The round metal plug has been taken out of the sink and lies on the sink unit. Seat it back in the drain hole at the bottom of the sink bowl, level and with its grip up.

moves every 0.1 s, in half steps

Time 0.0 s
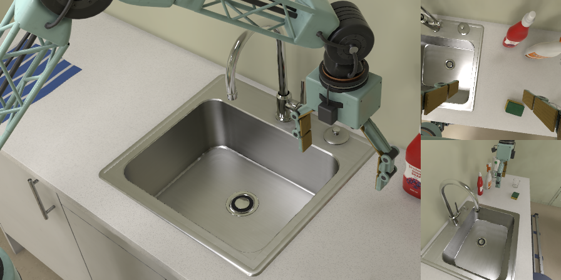C543 R537761507500600500574500432176e433622491

R500500500500500500496
R500504510
R502508525500498498485
R503514546501496496500
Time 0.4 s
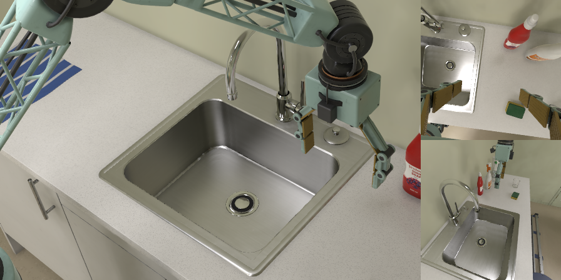C543 R537762511501600500574500433161e433622492

R503520563501494494478
R504528577502494492500
R505534590505494489463
R507536598507494487500
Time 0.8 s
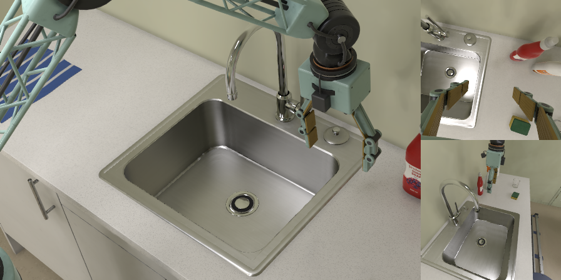C543 R538768528507600502577496436124e434624500

R506536602512494486461
R508538603513494487500
R507540600515494487469
R509542601517494490500
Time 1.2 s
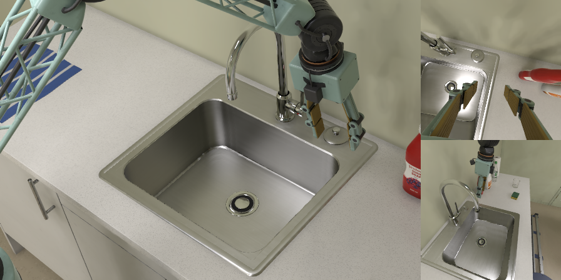C543 R539777550514598510579495439076e434627509

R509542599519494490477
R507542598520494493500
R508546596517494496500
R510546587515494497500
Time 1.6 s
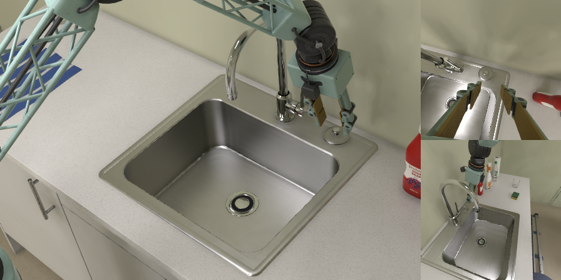C543 R541787571517596521582498442060e438633517

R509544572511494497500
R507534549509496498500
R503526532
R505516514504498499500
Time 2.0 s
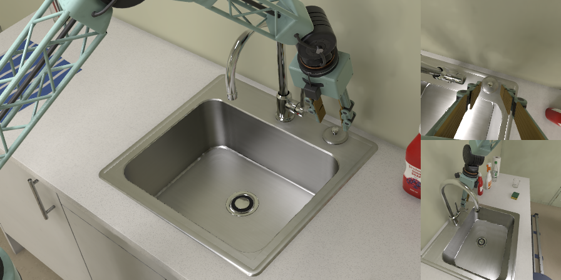C543 R542794581516595525583500444060e442640523

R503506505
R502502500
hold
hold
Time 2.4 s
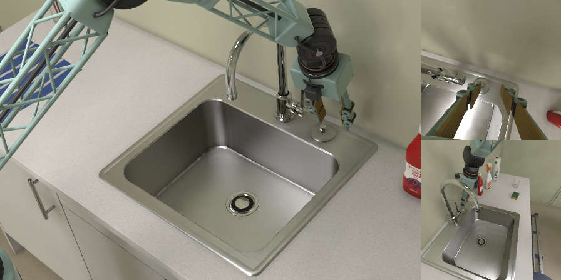C543 R542794581517595526583500445060e443640523

R498500500500498500500
R490502506500486498500
R483504512500474498500
R480506514502466500500
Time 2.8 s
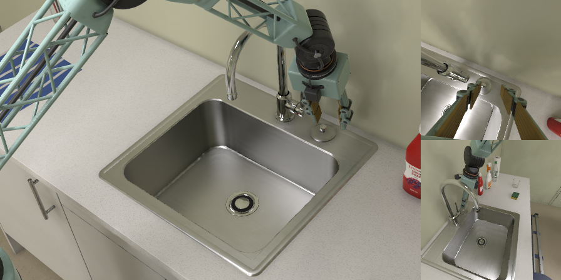C543 R539795583514595528590499456060e443640523

R483510512502464500496
R487512509502464500500
R491514510504464501492
R496516509504462501500
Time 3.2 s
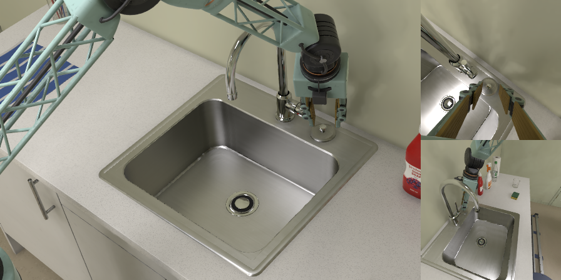C543 R537797585506595532598500482052e446643523

R496522507504462501494
R498524510502464500500
R498524510502466500497
R498526510502478500500
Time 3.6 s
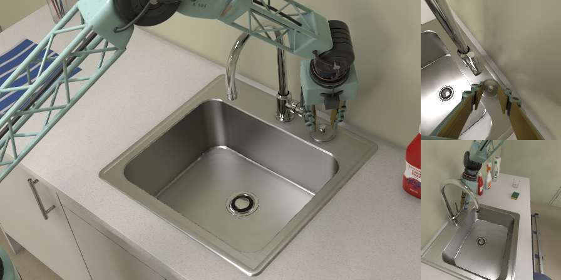C543 R536803587497594533600500509042e451650524

R498524508502490500500
R499514506
hold
hold
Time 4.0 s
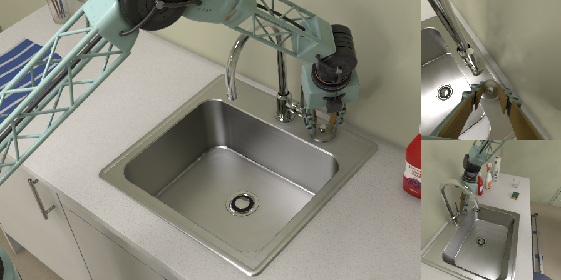C543 R536805588496594534599500511042e453654525

R500500500500500500460
R500500500500500500460
R500500500500500500460
R500498500500500500469
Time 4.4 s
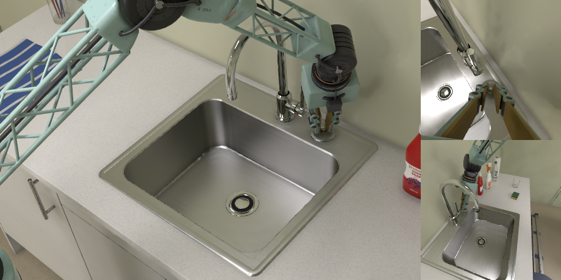C543 R536805588496594534599500511019e453653524

R500500500
hold
hold
hold
R504488493
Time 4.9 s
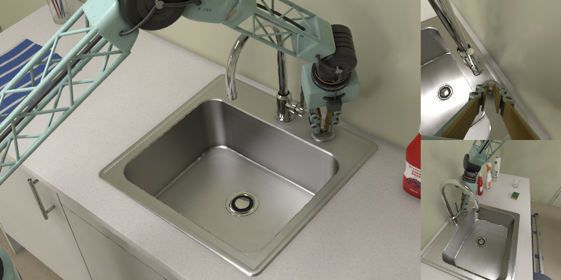C543 R536805588496594534599500511018e453653524

R504474483500502500500
R491462469500504500500
R471460458
R446466450500502500500
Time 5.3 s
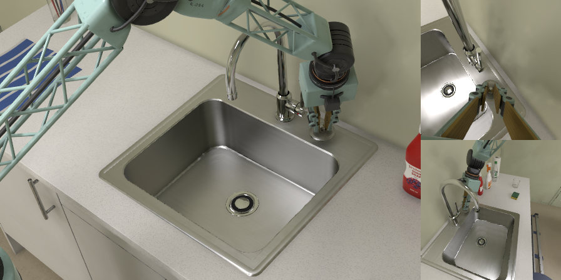C543 R534798582497594534600499509018e449646520

R426480447
R413502452
R409520459
R411538468
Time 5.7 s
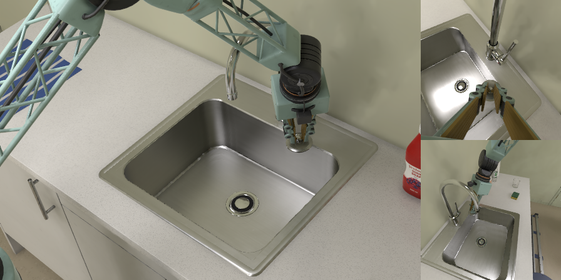C543 R517798571499594535600498508018e440634514

R415552475497496505500
R422564483497494503500
R428574491
R435580499499494504500
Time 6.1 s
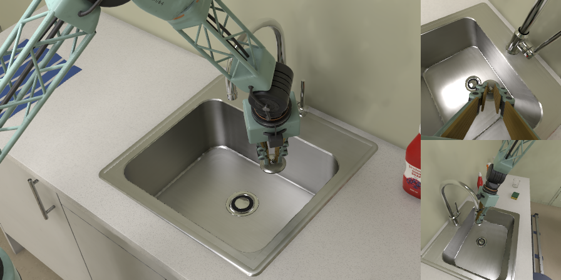C543 R500811567497594534599499510018e440634515

R439584506500494502500
R442582509500494502500
R444578511498494500500
R448564510498494501500
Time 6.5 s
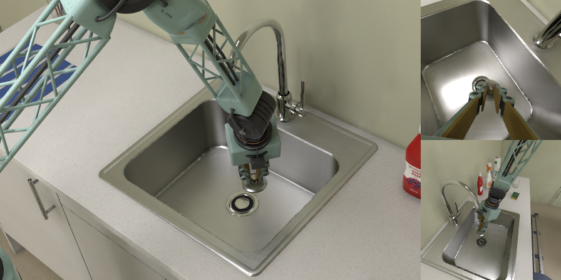C543 R487828569495594534599500515018e445642522

R454550510500496500500
R464532506500496500500
R477520503
R487508501500498502500
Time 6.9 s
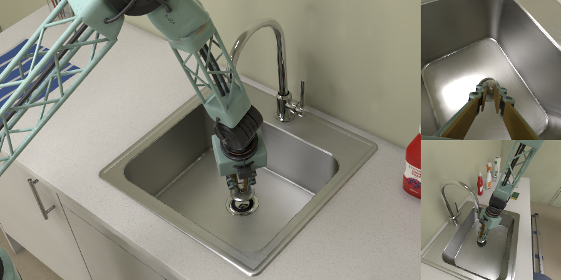C543 R479837570495594533598499518018e447646526

R496504501
hold
hold
hold
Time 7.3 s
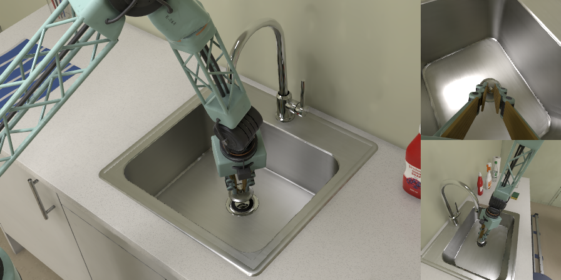C543 R479837570494594533598500518018e447647526

R500516500
R498534501
R500544502
R500542500
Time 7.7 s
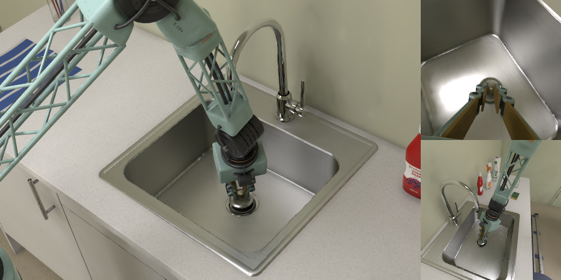C543 R479844571493594533598500518018e450651528

R500534500
R500526500
R500512500
hold
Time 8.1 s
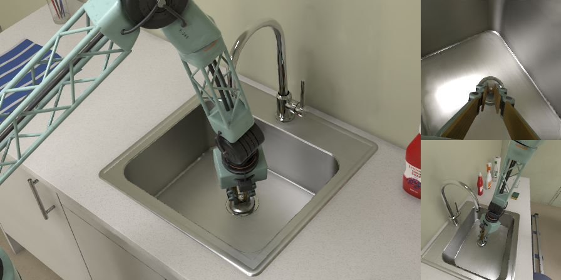C543 R479848571494594533598500518018e453656529

hold
R498506500500500498527
hold
R500506500500500500500
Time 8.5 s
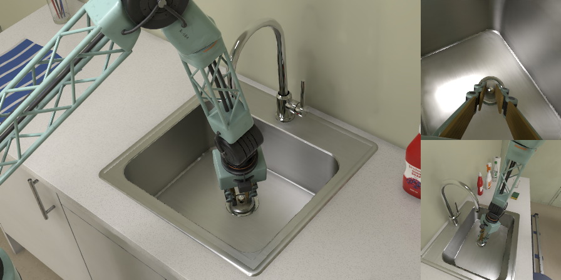C543 R478849571494594533598500518035e453656529

hold
hold
hold
R499494498
R500480492
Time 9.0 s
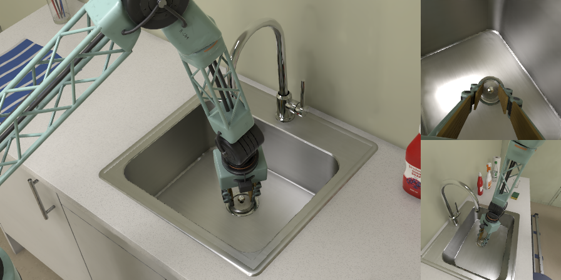C543 R479848571494594533598500518046e453656529

R504462484500502500509
R505446479500504500500
R505432472500504500522
R505420464500506500500
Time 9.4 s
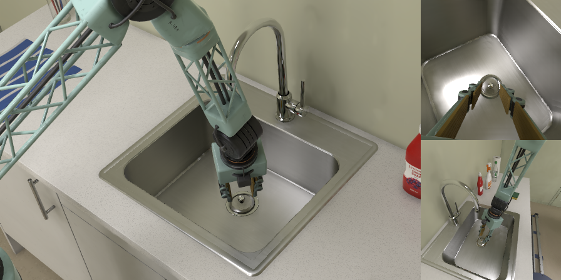C543 R480837566495594534599499516061e448646523

R505414462500506502517
R507414463500506502500
R507424465500504502504
R505434470500504502500
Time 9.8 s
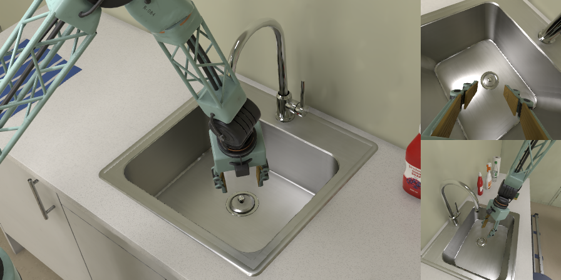C543 R481821559497594534599499511080e439632513

R503450478
R503466486
R502482492500500502500
hold
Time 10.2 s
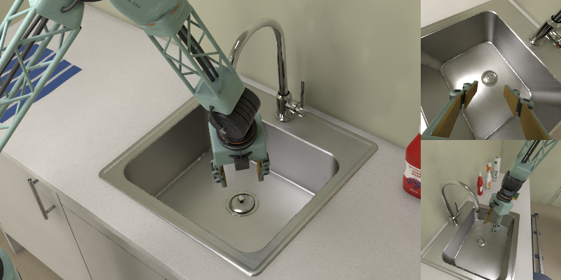C543 R482811555497594534600500510081e434626509

R500498500
R500500500
hold
hold
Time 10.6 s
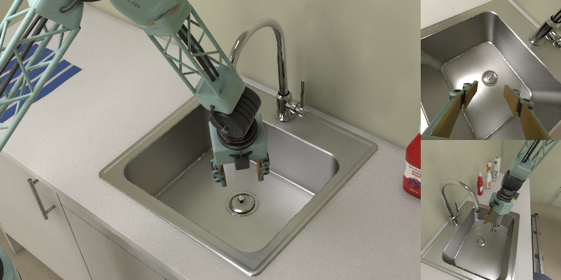C543 R482811554497594534600500510081e434626509

hold
hold
hold
hold
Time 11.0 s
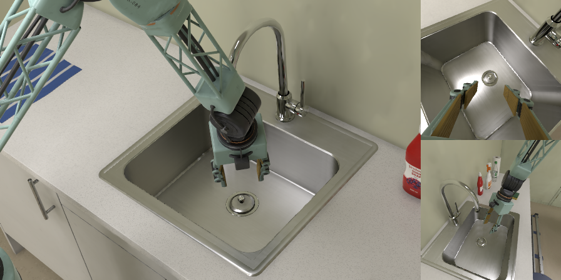C543 R482811554497594534600500510081e434626509

hold
hold
hold
hold
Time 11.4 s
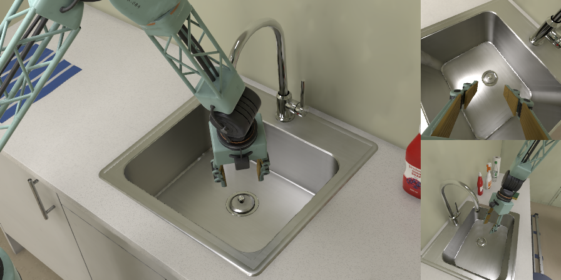C543 R482811554497594534600500510081e434626509

done
